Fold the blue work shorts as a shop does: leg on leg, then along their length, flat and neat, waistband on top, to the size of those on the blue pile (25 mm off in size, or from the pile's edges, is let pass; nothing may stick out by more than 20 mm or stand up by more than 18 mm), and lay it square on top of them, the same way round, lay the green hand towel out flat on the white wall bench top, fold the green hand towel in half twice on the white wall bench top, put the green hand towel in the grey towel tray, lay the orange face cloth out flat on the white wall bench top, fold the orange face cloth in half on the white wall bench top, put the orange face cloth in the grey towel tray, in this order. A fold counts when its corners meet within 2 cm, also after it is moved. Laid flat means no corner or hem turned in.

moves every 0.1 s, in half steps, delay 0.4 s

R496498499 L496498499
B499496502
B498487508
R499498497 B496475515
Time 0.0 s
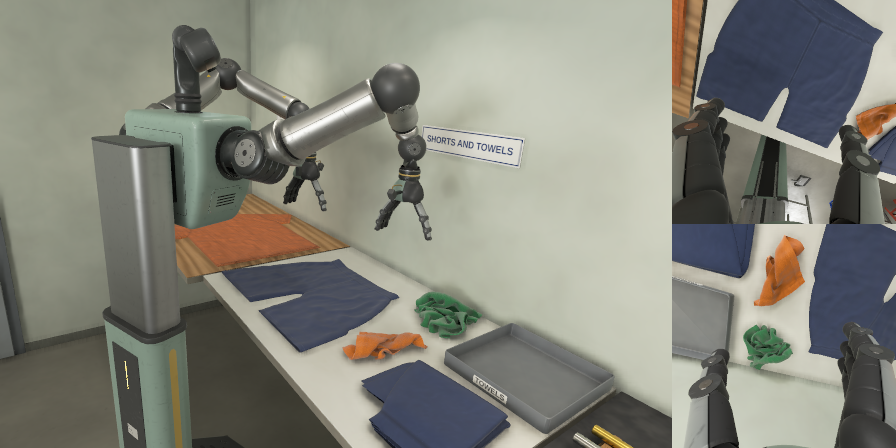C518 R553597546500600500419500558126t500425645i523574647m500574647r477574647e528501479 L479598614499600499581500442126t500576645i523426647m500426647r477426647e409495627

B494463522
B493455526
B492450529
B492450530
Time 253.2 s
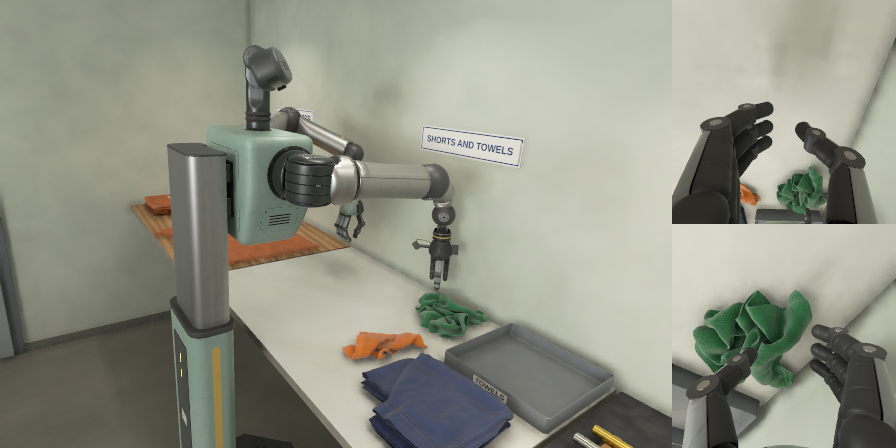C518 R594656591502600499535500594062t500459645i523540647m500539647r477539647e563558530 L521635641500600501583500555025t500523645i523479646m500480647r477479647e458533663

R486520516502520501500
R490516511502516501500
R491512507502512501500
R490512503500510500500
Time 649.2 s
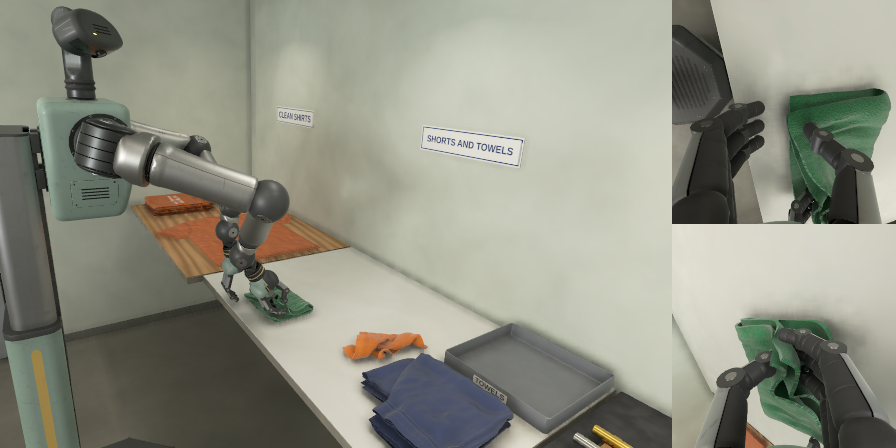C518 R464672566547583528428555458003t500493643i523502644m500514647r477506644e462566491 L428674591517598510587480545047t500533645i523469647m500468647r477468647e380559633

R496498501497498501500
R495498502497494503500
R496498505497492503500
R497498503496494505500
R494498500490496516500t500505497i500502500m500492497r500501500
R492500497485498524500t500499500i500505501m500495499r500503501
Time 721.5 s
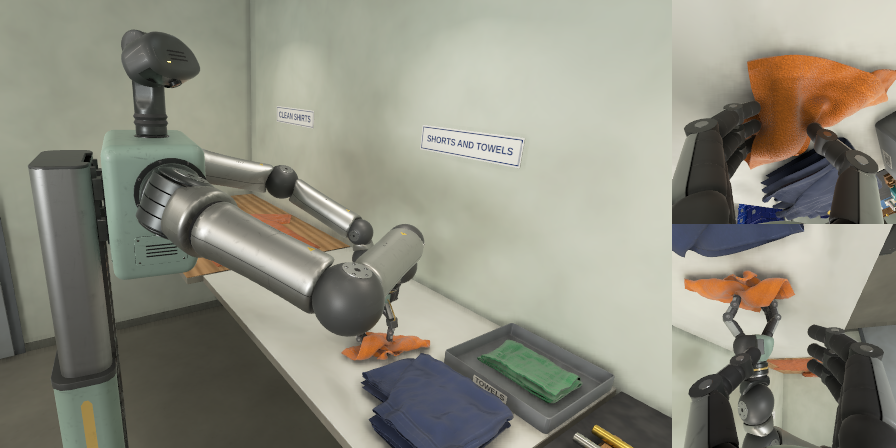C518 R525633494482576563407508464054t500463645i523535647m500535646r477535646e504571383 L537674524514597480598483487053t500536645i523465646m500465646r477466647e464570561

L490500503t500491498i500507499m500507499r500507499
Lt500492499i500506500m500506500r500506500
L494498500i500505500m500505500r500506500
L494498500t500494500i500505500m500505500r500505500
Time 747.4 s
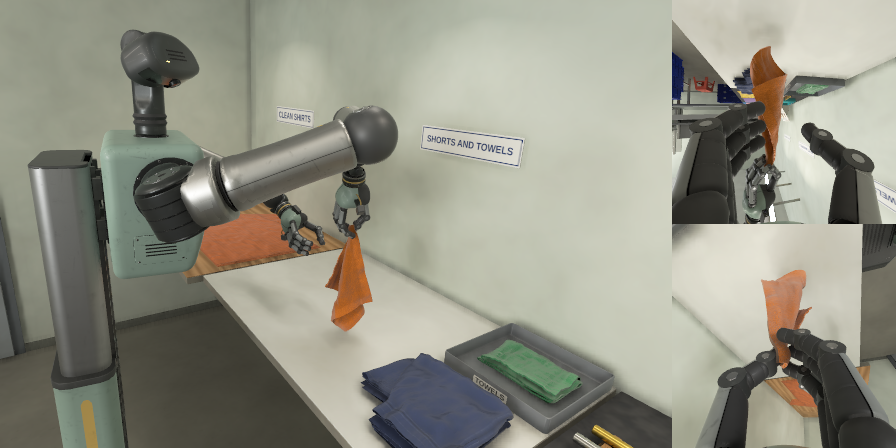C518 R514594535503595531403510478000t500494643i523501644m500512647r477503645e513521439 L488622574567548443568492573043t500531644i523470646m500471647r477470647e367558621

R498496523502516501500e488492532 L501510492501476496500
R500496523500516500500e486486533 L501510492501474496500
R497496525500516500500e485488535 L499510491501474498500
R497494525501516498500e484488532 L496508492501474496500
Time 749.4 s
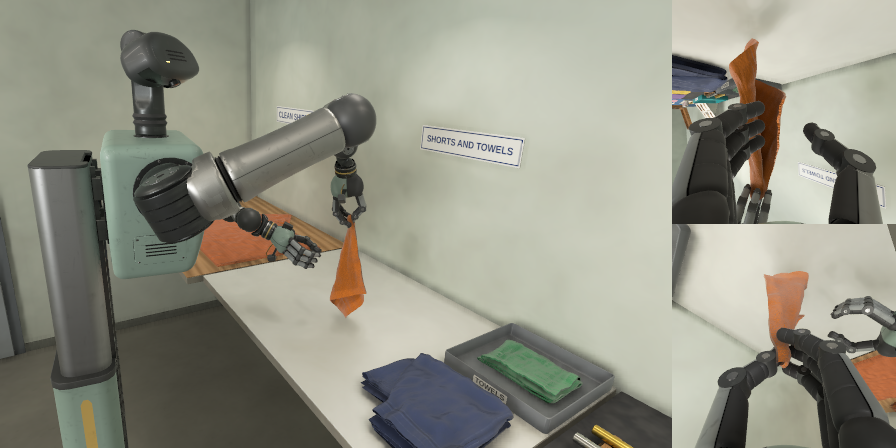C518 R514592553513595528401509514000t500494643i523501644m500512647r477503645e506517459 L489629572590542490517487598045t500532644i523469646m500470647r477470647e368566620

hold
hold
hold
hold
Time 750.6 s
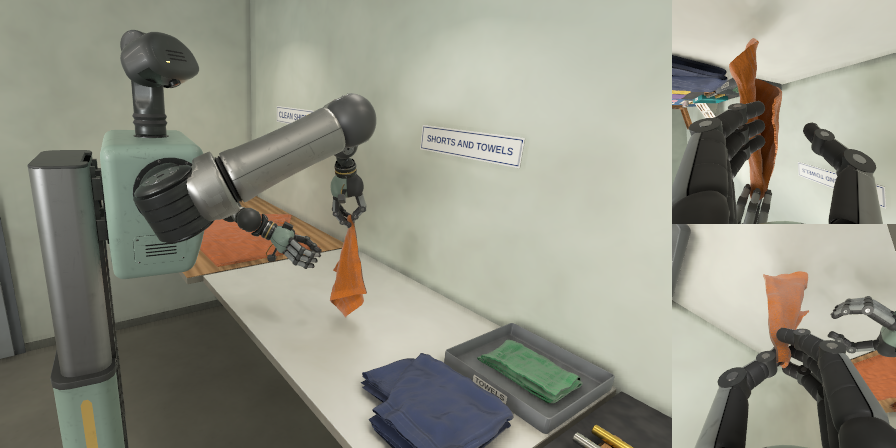C518 R514592553513595528401509514000t500494643i523501644m500512647r477503645e506517459 L489629572590542490517487598045t500532644i523469646m500470647r477470647e368566620

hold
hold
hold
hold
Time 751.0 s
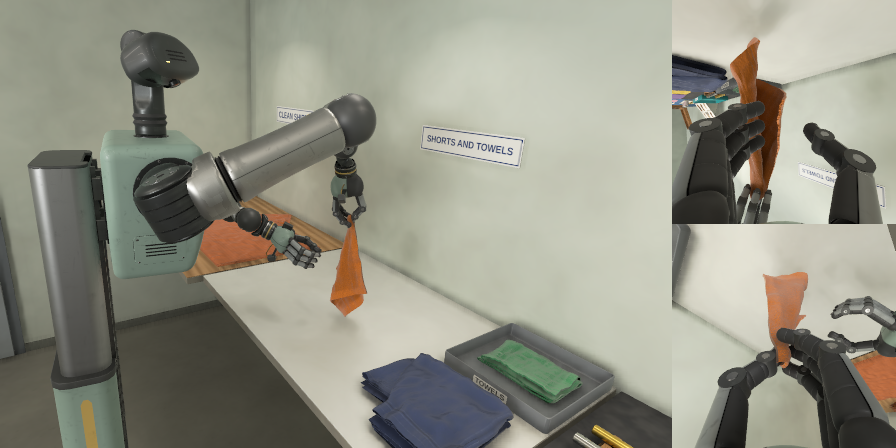C518 R514592553513595528401509514000t500494643i523501644m500512647r477503645e506517459 L489629572590542490517487598045t500532644i523469646m500470647r477470647e368566620

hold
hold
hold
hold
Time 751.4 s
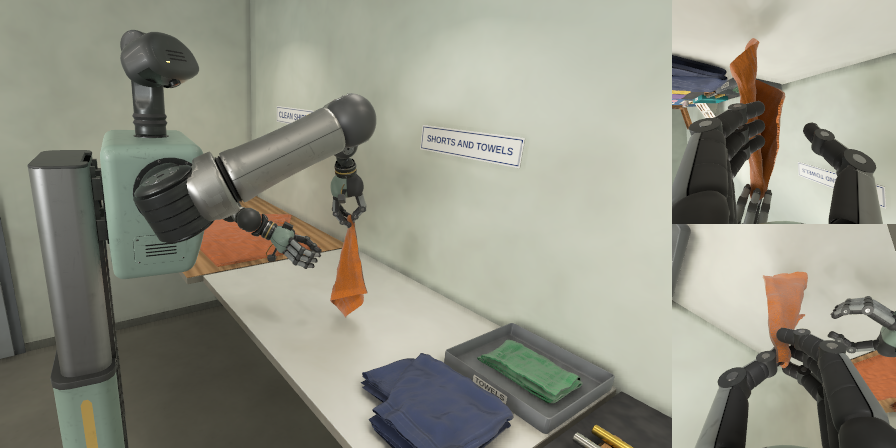C518 R514592553513595528401509514000t500494643i523501644m500512647r477503645e506517459 L489629572590542490517487598045t500532644i523469646m500470647r477470647e368566620

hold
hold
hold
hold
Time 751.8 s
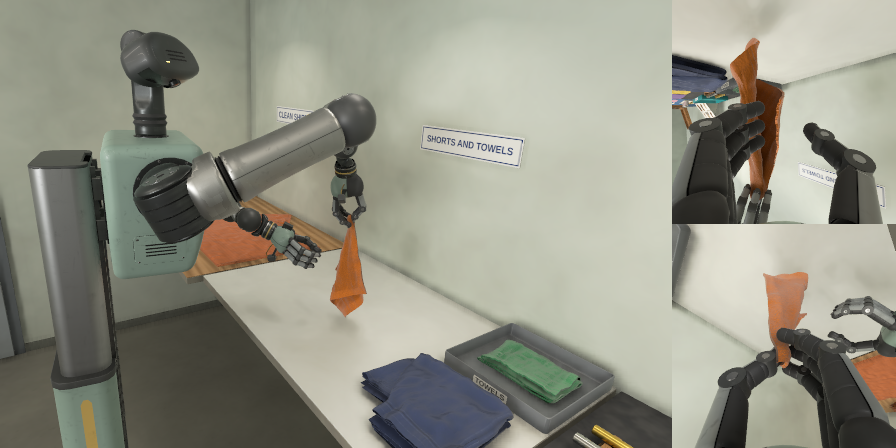C518 R514592553513595528401509514000t500494643i523501644m500512647r477503645e506517459 L489629572590542490517487598045t500532644i523469646m500470647r477470647e368566620

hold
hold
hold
L508502495t500500501i500501500
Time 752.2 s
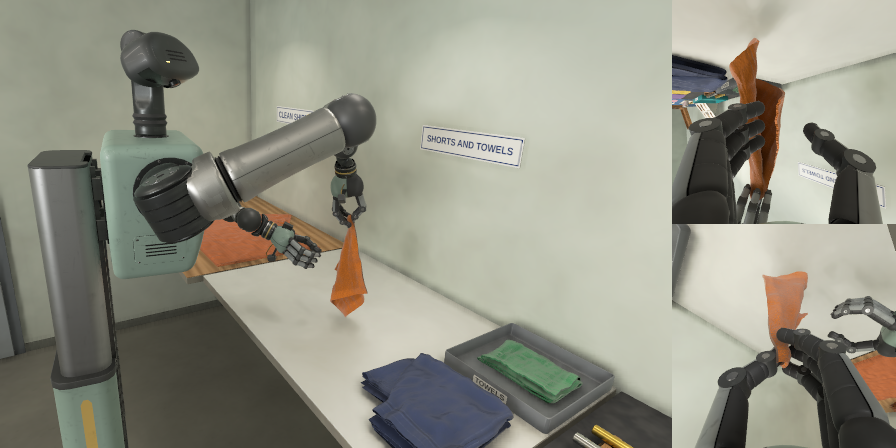C518 R514592553513595528401509514000t500494643i523501644m500512647r477503645e506517459 L489629572590542490517487598045t500532644i523469646m500470647r477470647e368566620

L520506492t500499500m500501500r500501500
L533510491t500498500r500502500
L543514488t500494499i500503500m500503500r500504500
L546516489t500500501i500500501m500500501r500501500
L546516489t500497500i500502500m500502500r500502500
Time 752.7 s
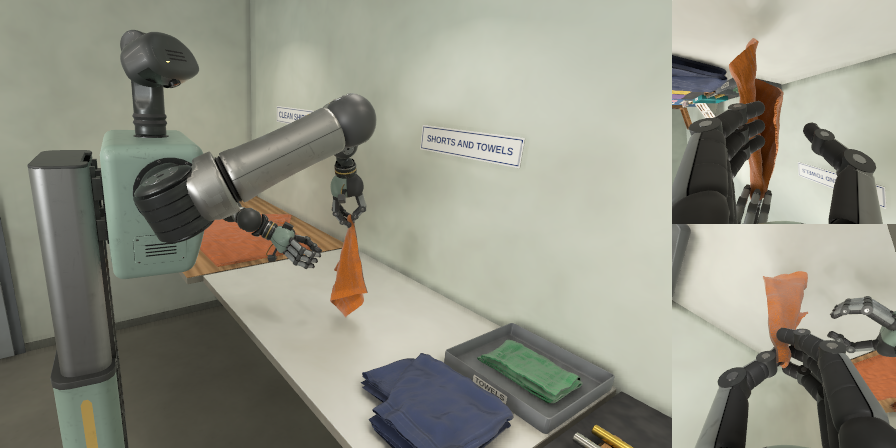C518 R514592553513595528401509514000t500494643i523501644m500512647r477503645e506517459 L490629571590542490517487598045t500532645i523470646m500470647r477470647e369566621

L545516488t500499500e558512498
L541514487t500497499
L536512490t500494498i500503499m500504499r500503499
L527510491t500498500i500503500m500503500r500503500
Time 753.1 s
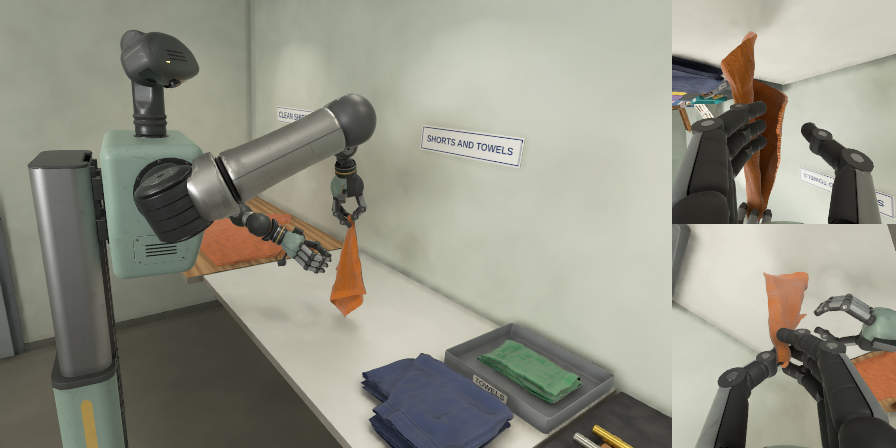C518 R514592553513595528401509514000t500494643i523501644m500512647r477503645e506517459 L500633570590542490517487598041t500530645i523471647m500471647r477472647e382571621

L517504493t500497501i500504500m500505500r500505500
L510502497t500497501i500504500
Lt500500501i500500501m500501500r500500501
L499498496t500496499i500502500m500502500r500502500
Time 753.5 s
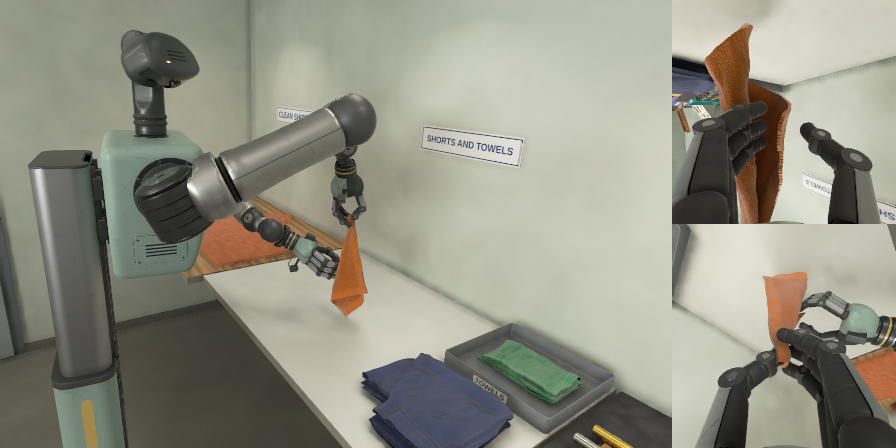C518 R514592553513595528401509514000t500494643i523501644m500512647r477503645e506517459 L509637568590542490517487598035t500526644i523473646m500474646r477474646e391573620

Lt500498500i500502500m500503500r500502500
Lt500496500i500505500m500504500r500504500
Lt500498500i500501500m500501500r500502500
Lt500494498i500503499m500502499r500504499
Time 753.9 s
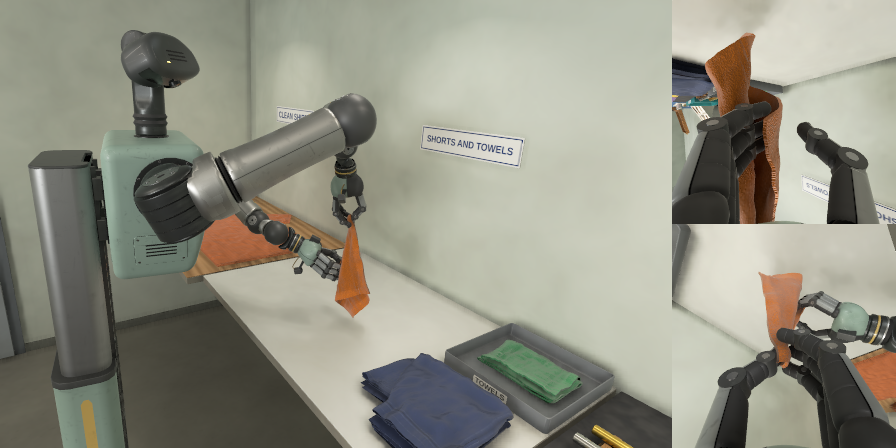C518 R514592553513595528401509514000t500494643i523501644m500512647r477503645e506517459 L511637567590542490517487598030t500524645i523476646m500477646r477478647e392574620

Lt500499500i500502500m500501500r500501500
Lt500498500i500502500r500502500
Lt500501501i500500501
Lt500498501i500503500m500503500r500503500
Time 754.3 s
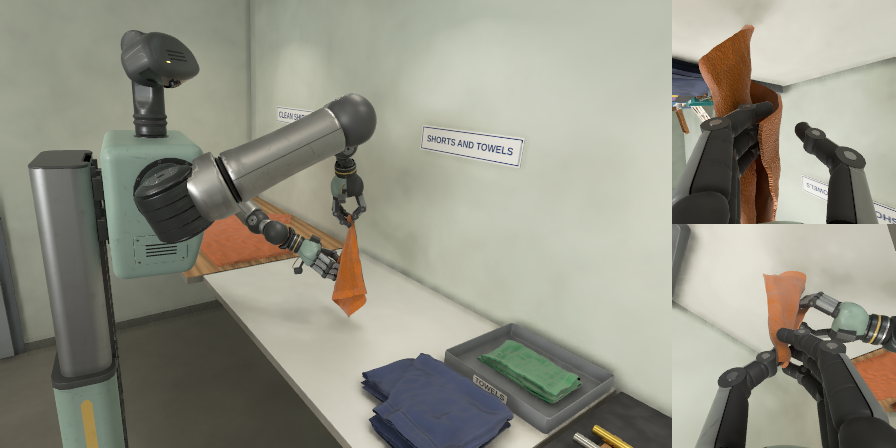C518 R514592553513595528401509514000t500494643i523501644m500512647r477503645e506517459 L511637567590542490517487598024t500522645i523479647m500480646r477480647e392574619

Lt500499500i500501500m500501500r500501500
Lt500495498i500503499m500503499r500503499
Lt500498500i500503500m500502500r500501500
Lt500498500i500501500m500501500r500501500
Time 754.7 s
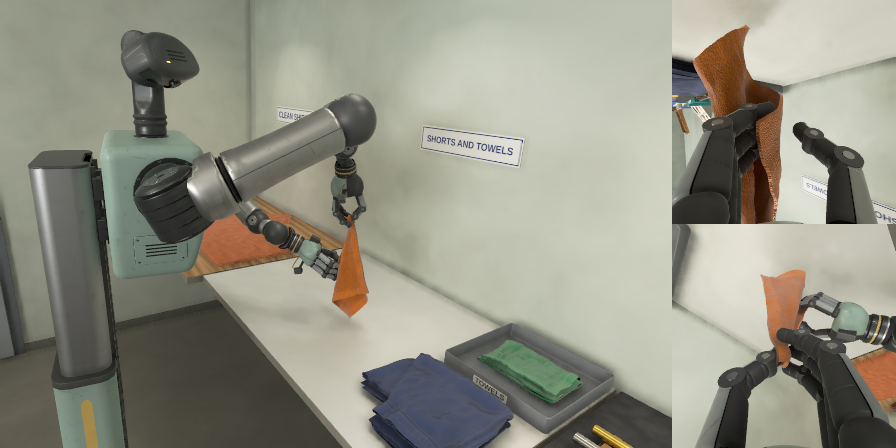C518 R514592553513595528401509514000t500494643i523501644m500512647r477503645e506517459 L511637567590542490517487598021t500520644i523481647m500481646r477482647e392574619

Lt500495498i500503499m500502499r500503499
Lt500501500i500499500m500499500r500499500
Lt500498500i500502500m500501500r500501500
Lt500502502i500500501m500499501r500500501
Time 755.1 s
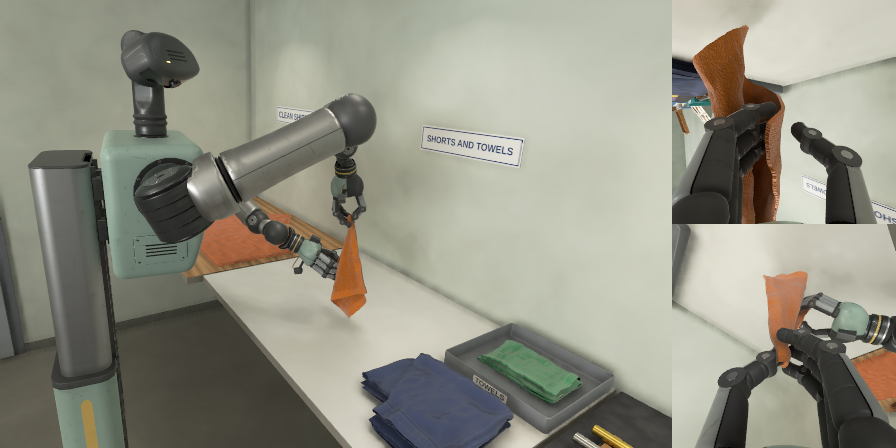C518 R514592553513595528401509514000t500494643i523501644m500512647r477503645e506517459 L511637567590542490517487598016t500517644i523484646m500484646r477485646e392574619

Lt500499502i500503501m500503501r500502501
Lt500501500i500501500m500499500r500501500
Lt500495498i500503499m500503499r500503499
Lt500499500i500502500m500502500r500501500
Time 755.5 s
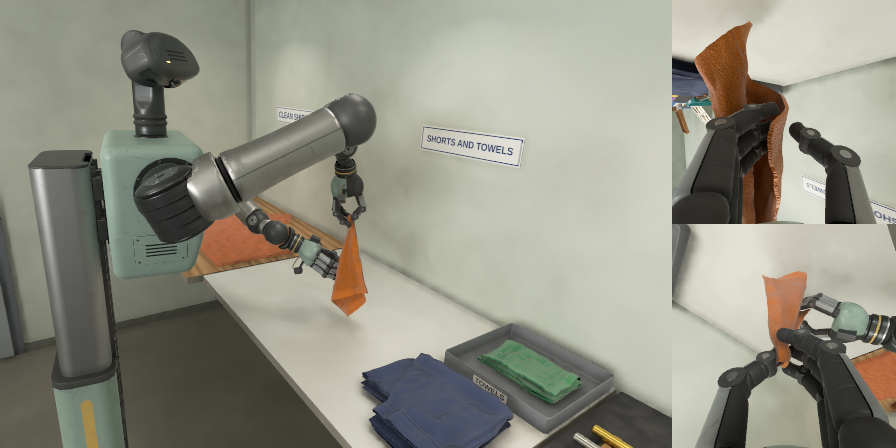C518 R514592553513595528401509514000t500494643i523501644m500512647r477503645e506517459 L511637567590542490517487598014t500515644i523484646m500484646r477485646e392574619

Lt500497500i500502500m500501500r500502500
Lt500501501i500501500r500501500
Lt500497500i500504500m500503500r500504500
Lt500496500i500505500m500504500r500505500
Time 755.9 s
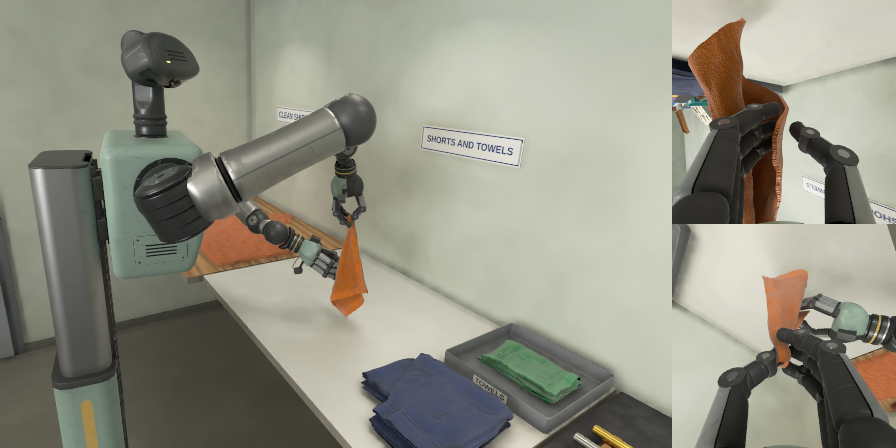C518 R514592553513595528401509514000t500494643i523501644m500512647r477503645e506517459 L511637567590542490517487598013t500515644i523486646m500485646r477487646e392574619

Li500505500
Lt500496500i500505500m500504500r500505500
Lt500496500i500505500m500504500r500505500
Lt500496500i500505500m500504500r500505500
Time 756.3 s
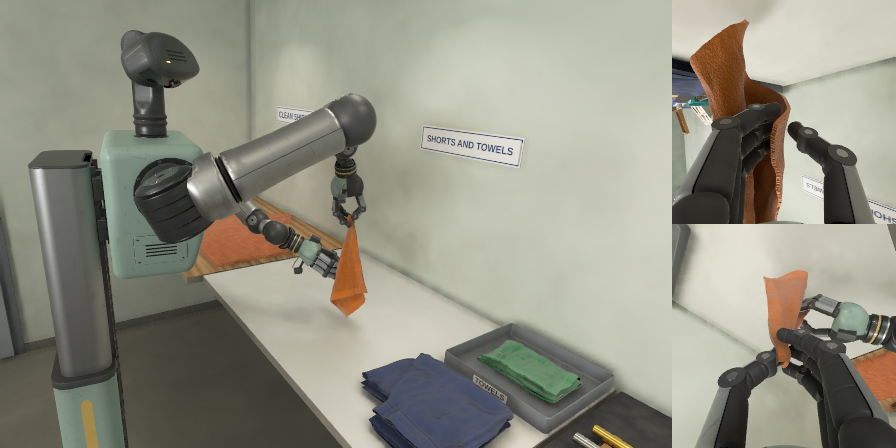C518 R514592553513595528401509514000t500494643i523501644m500512647r477503645e506517459 L511637567590542490517487598008t500513645i523489647m500487646r477489647e392574619

Lt500495500i500505500m500505500r500505500
Lt500494500i500504500m500506500r500504500
Lt500497499m500507499
Lt500493497i500503499m500506498r500503499
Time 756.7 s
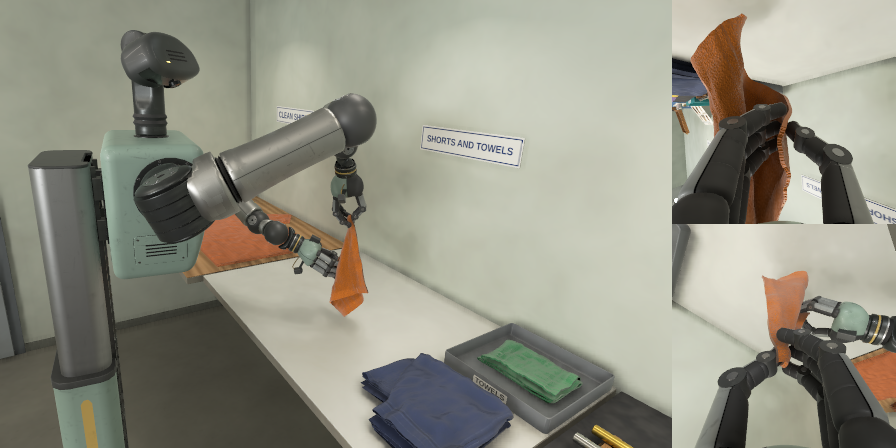C518 R514592553513595528401509514000t500494643i523501644m500512647r477503645e506517459 L511637567590542490517487598003t500510645i523494647m500490647r477494647e392574619

Lt500488495i500505498m500508497r500505498
Lt500484493i500506497m500510496r500507497
hold
Lr500504498
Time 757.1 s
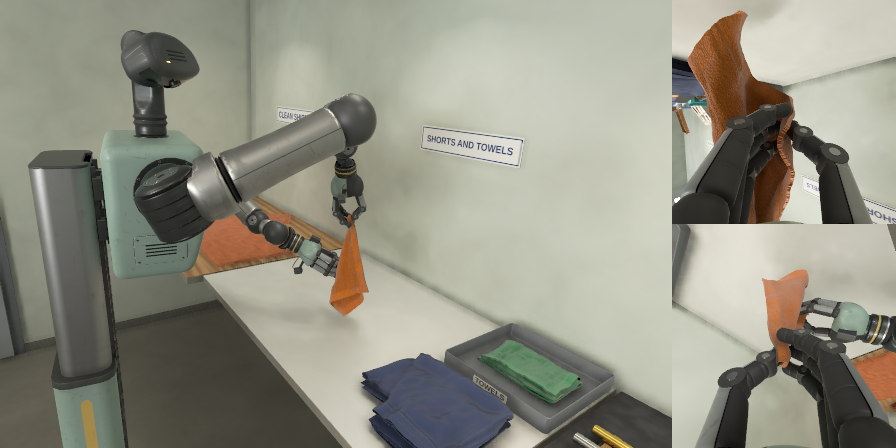C518 R514592553513595528401509514000t500494643i523501644m500512647r477503645e506517459 L511637567590542490517487598002t500510647i523499647m500491648r477499647e392574619

hold
hold
hold
hold
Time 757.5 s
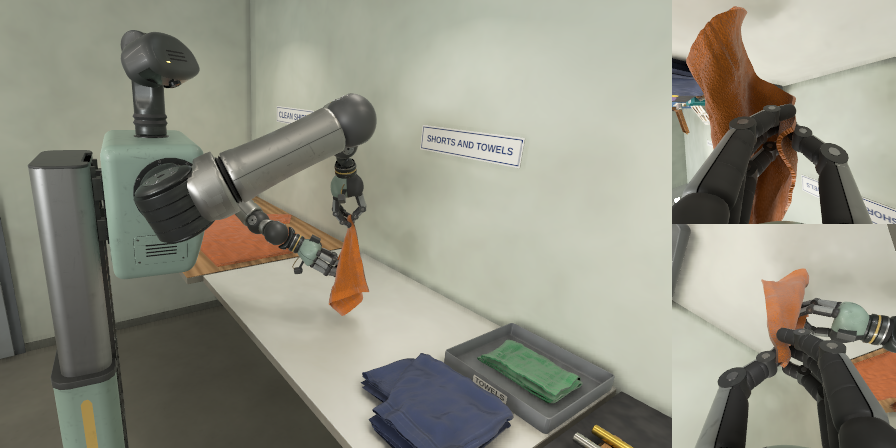C518 R514592553513595528401509514000t500494643i523501644m500512647r477503645e506517459 L511637567590542490517487598001t500508646i523504645m500490648r477503645e392574619

hold
hold
hold
hold
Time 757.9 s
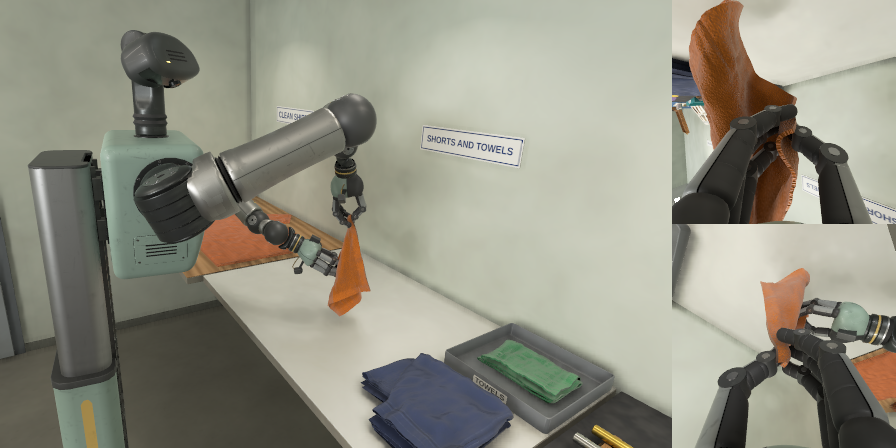C518 R514592553513595528401509514000t500494643i523501644m500512647r477504645e506517459 L511637567590542490517487598001t500508646i523505644m500490648r477503645e392574619

hold
hold
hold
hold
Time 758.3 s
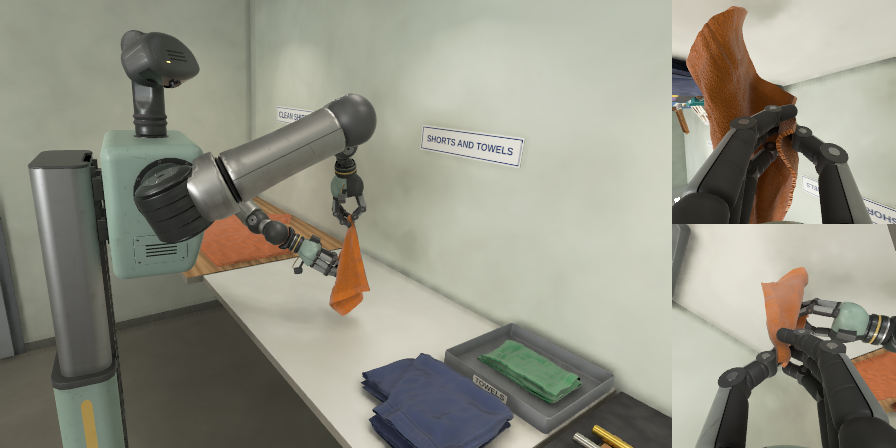C518 R514592553513595528401509514000t500494643i523501644m500512647r477504645e506517459 L511637567590542490517487598001t500508646i523505644m500490648r477503645e392574619

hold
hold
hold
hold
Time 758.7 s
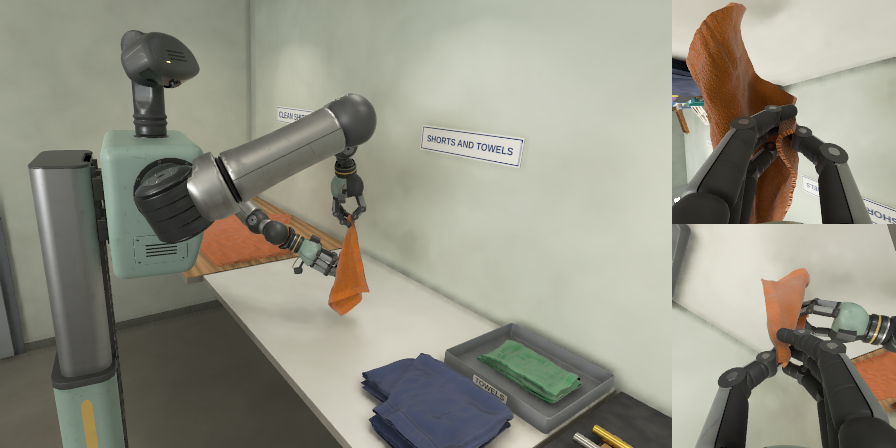C518 R514592553513595528401509514000t500494643i523501644m500512647r477504645e506517459 L511637567590542490517487598001t500508646i523505644m500490648r477503645e392574619

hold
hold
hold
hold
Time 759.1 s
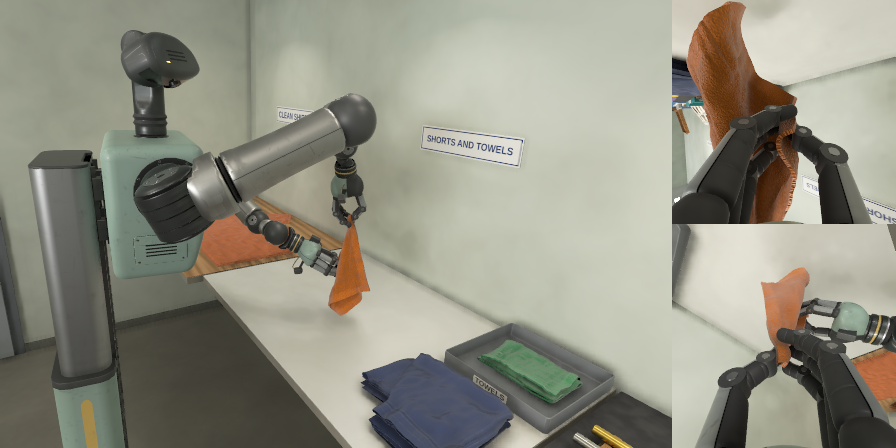C518 R514592553513595528401509514000t500494643i523501644m500512647r477504645e506517459 L511637567590542490517487598001t500508646i523505644m500490648r477503645e392574619

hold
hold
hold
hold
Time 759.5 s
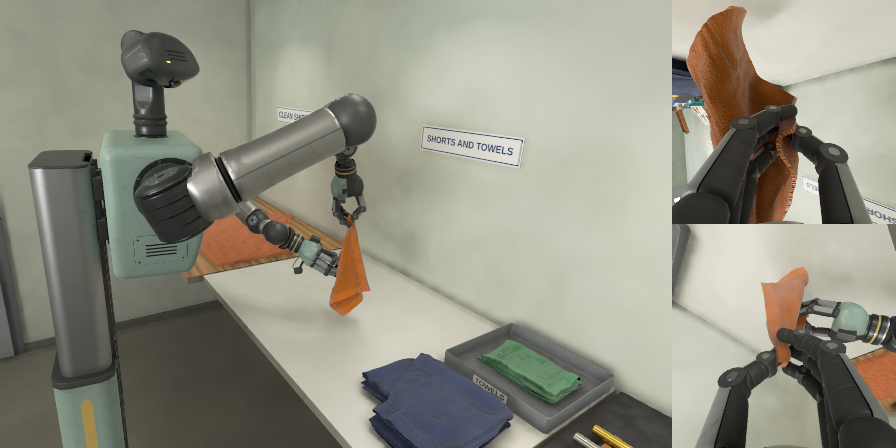C518 R514592553513595528401509514000t500494643i523501644m500512647r477504645e506517459 L511637567590542490517487598001t500508646i523505644m500490648r477503645e392574619

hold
L498498499502500501500
R499498496501500498500
R499498496501498498500 L497494501502500501500
R499498496501498498500 L497494503504502501500
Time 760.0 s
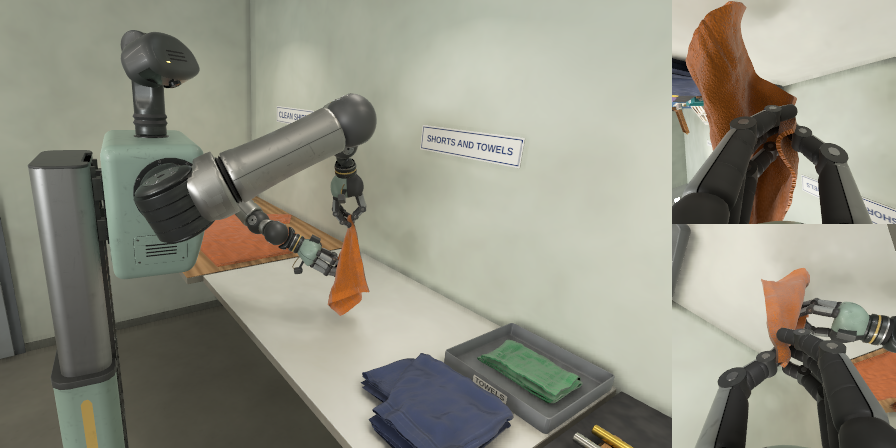C518 R514592553513595528401509514000t500494643i523501644m500512647r477504645e506517459 L511637567590542490517487598001t500508646i523505644m500490648r477503645e392574619

R501498496501496498500 L494494504505502504500
R501498496499496496500 L494492506507502505500
R501498496499494496500 L493490508509502505500
R501498496499492496500 L491488512508504507500
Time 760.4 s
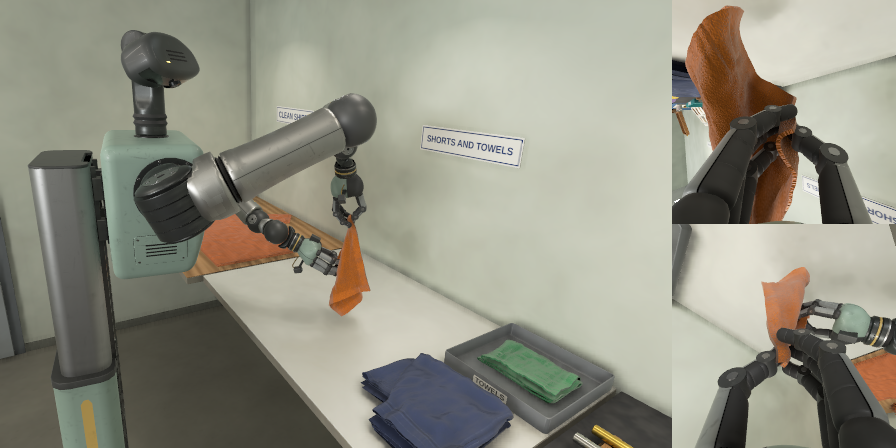C518 R514592552514595528401510513000t500494643i523501644m500512647r477503645e506516459 L511637568590543491517486598001t500508646i523505644m500490648r477503645e392573620

R502500494502492494500 L491488514510504508500
R502500494502492494500 L491486512512506509500
R505500493500492494500 L491484512512506509500
R506500496500490494500 L490482516514506509500
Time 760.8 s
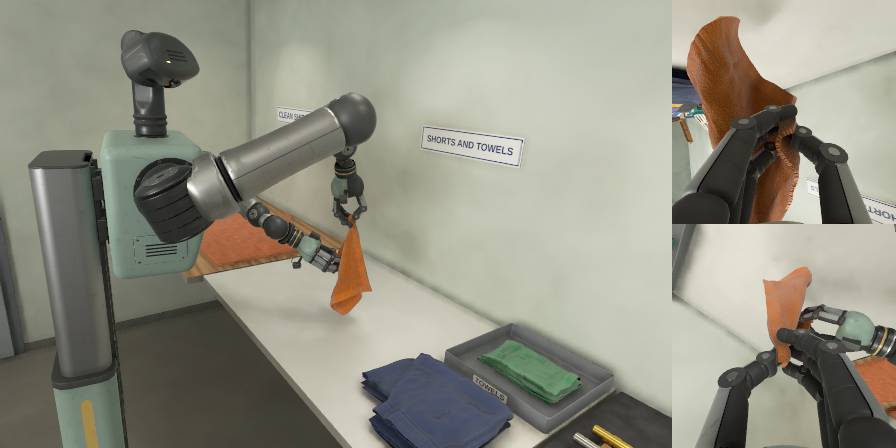C518 R515592552515595529401513508000t500494643i523501644m500512647r477503645e505516458 L509635571588548491520481596001t500508646i523505644m500490648r477504645e390570621

R504502495501488492500 L489482517515506512500
R504502495501490492500 L490482516513504511500
R504502495501490492500 L491480514513504511500
R504504495500490494500 L491480514515506512500
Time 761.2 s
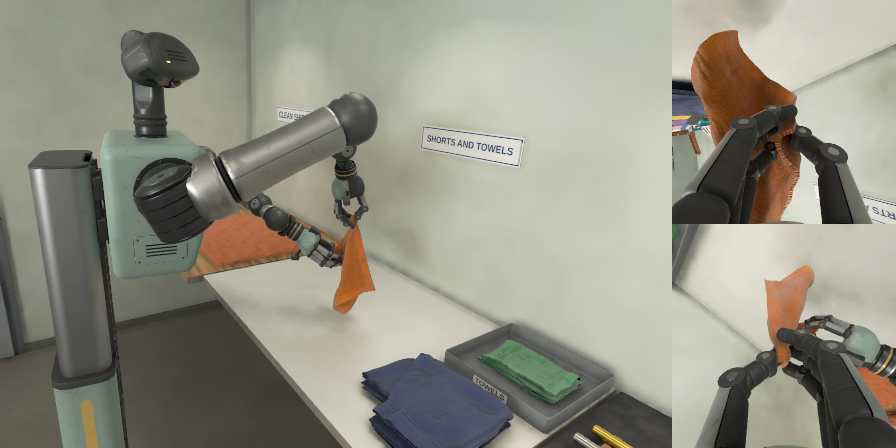C518 R516593552518594530402518501000t500494643i523501644m500512647r477503645e506516457 L507632574584554492526473593001t500508646i523505644m500489648r477504645e387565622

R505504493500490494500 L491482514513506511500
R505506493501488492500 L491482514514506509500
R504506495501488492500 L491482512516506510500
R506506496501490492500 L492480510515506512500
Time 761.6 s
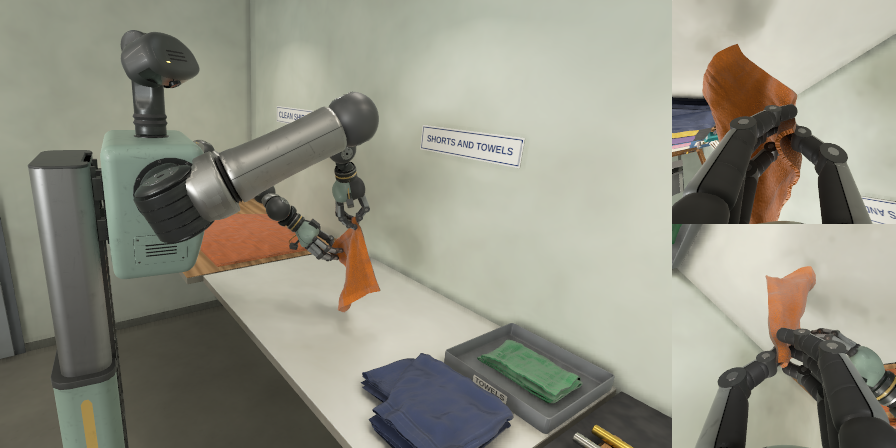C518 R517594552520592532403523495000t500494643i523501644m500512647r477503645e506516456 L505629578579560495531467589001t500507646i523505644m500489648r477504645e387561622

R504506495501490492500 L493480508513506511500
R504508495500490494500 L493482508513506511500
R506508496500490494500 L493482508515506512500e522478499
R505508493501488492500 L492480510516506510500e521472501
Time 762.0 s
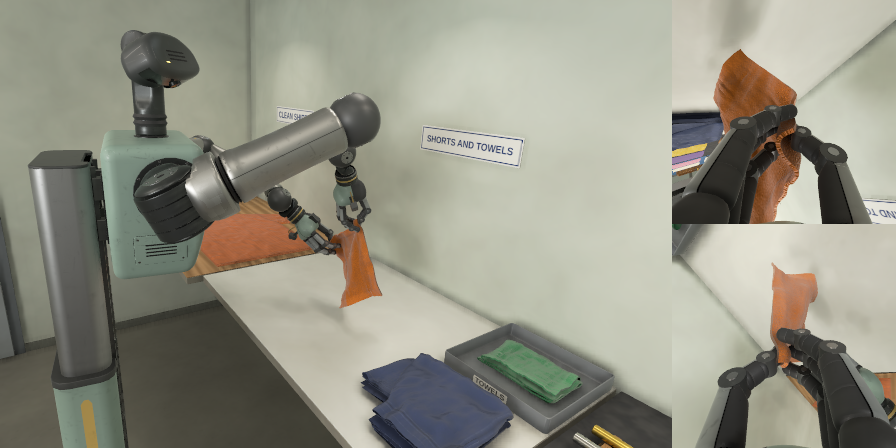C518 R519596551523591534406530486000t500494643i523501644m500512647r477503645e507516454 L503626582574568498539460583001t500507646i523505644m500489649r477505644e387556622

R505508493501488492500 L493482508514506509500e519478500
R504508495501490492500 L494482504513506511500
R504510495501490492500 L494482506515504512500
R504512495500488494500 L495482507515504512500
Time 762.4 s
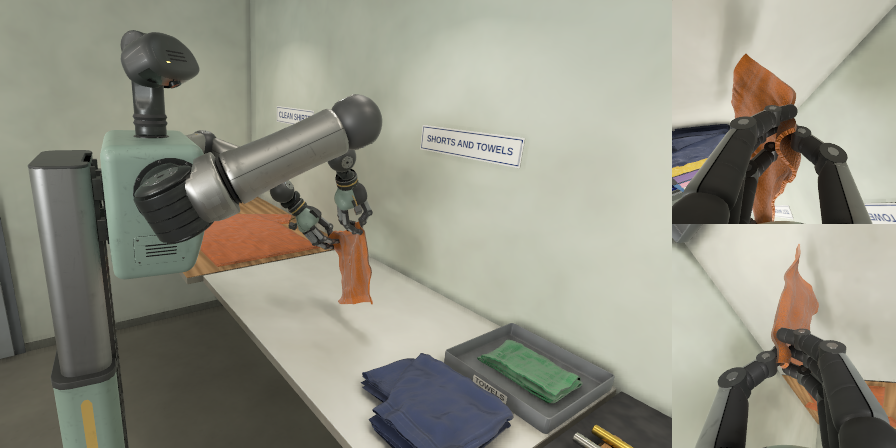C518 R520598551525590536408534479000t500494643i523501644m500512647r477503645e508517453 L502622584569573502545455577000t500507646i523505644m500489649r477505644e390553622

R504512495500488494500 L496482505513506511500
R506512494501490492500 L497482503514506509500
R504512495501490492500 L495482502516506510500
R504512495501490492500 L495482502515506512500
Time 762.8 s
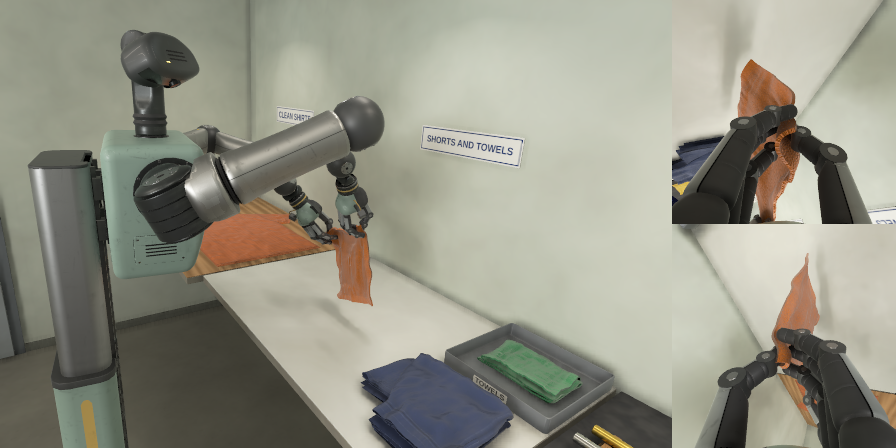C518 R521600551527588539413540472000t500494643i523501644m500512647r477503645e509517452 L500619586563577507552451570000t500507646i523505644m500489649r477505644e393548622

R505514493500490494500t500507497 L497482501513506511500
R506514494500490494500 L498482499514506509500
R506512496500490494500 L498486499514504509500
R504512495500490494500i500499500r500499500 L498486499514504509500
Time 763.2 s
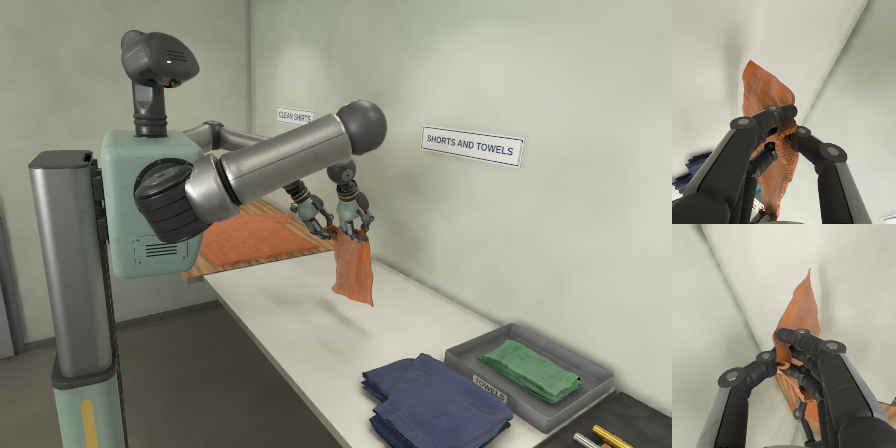C518 R522603550529586541418544465000t500494643i523501644m500512647r477503645e510519450 L500616588557581513559449562000t500507646i523505644m500489649r477505644e398545621

R502512494500492494500m500490497 L496486499512504509500
R502510494502494494500 L497488497508504507500
R501508496501494496500 L499490497506502506500
R501506496501494496500t500508497 L499492497507502505500
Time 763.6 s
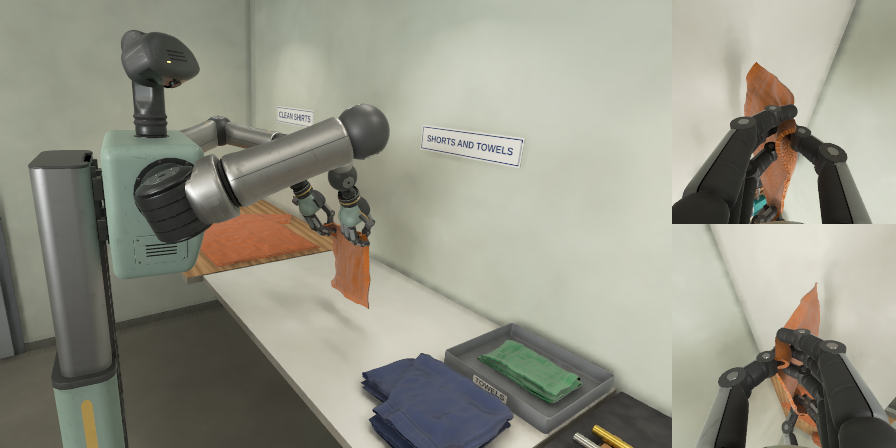C518 R524606550530585543423548459000t500494644i523501644m500512647r477503645e511521449 L499613589552583519565447555000t500507646i523505644m500489649r477505645e404540619

R502504494501496496500 L499492497507502505500e515486493
R501504496 L499494497505502504500e513482492
R501502496499498497500t500508496i500499500m500489496r500499500 L499494496e509480493
R499500496 L499496497502500501500e506484494
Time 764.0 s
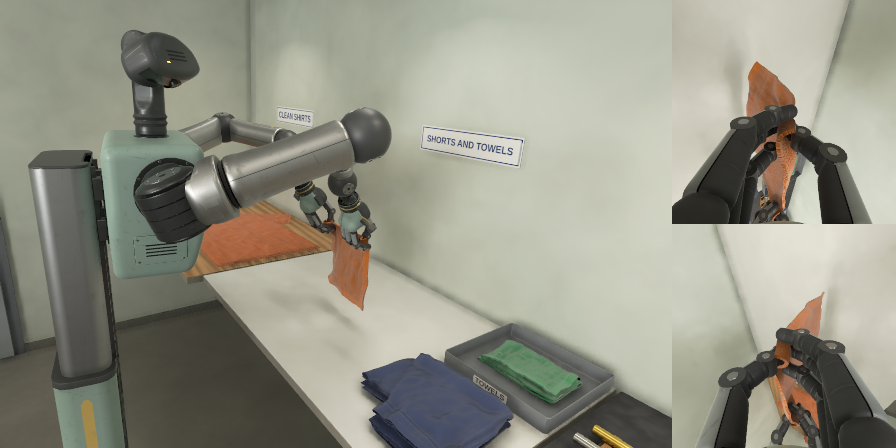C518 R525609550531583546427552455000t500494644i523501644m500512648r477502645e512522448 L499611589548585523570448549000t500507646i523505644m500489649r477504645e409537617

Le503492497
hold
hold
hold
